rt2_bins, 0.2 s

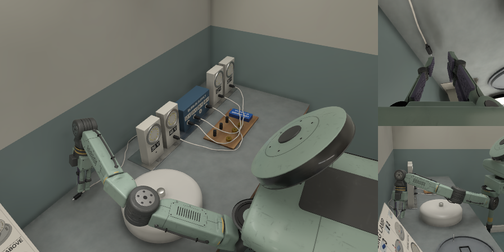R 886 65 96, 12 28 -95, -91 41 1, 30. Base. Camera 104 588 976, 39 -70 -60, -89 -46 -4

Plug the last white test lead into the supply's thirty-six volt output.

0 144 126 120 128 128 151 191 128 128 128
